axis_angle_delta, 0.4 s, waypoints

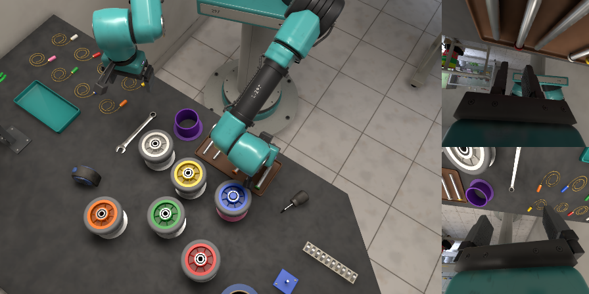R 671 -250 216, 0 0 -100, 0 -100 0, 94. L 696 134 67, -56 16 -81, -27 -96 0, 28. Camera 1170 122 1032, -41 -10 -91, -26 97 1

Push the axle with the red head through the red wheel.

right position: 0.0 0.0 0.0
left position: 0.0 0.0 -1.3; rotation: -0.45 -0.87 -0.20 0.1
